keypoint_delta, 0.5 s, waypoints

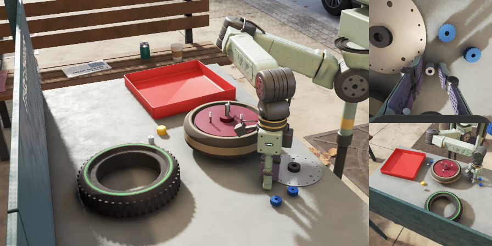R 180 644 859, 0 100 0, -30 0 -95, 28. Camera 1547, -2 49 87, 100 4 0

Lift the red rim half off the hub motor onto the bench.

R487415527499501501502501500
